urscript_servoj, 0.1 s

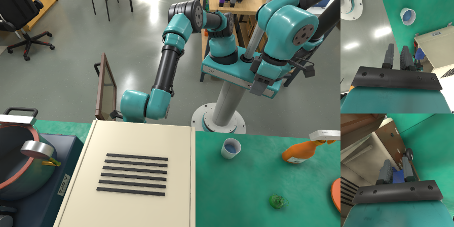R joints -7 57 60 -26 45 102, 871 -214 950, 37 5 -93, -92 -10 -38, 26. L joints -30 21 103 -26 59 134, 566 95 1156, 18 0 -98, 98 3 18, 19. Camera 1048 53 1587, -49 -28 -83, -51 86 0
servoj([-0.1151, 0.9998, 1.0455, -0.4564, 0.7825, 1.7860]) # right
rq_move(184) # right
servoj([-0.5213, 0.3692, 1.7981, -0.4602, 1.0354, 2.3350]) # left
rq_move(205) # left

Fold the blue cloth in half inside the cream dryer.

servoj([-0.1263, 0.9735, 1.0725, -0.4662, 0.7786, 1.8021]) # right
rq_move(176) # right
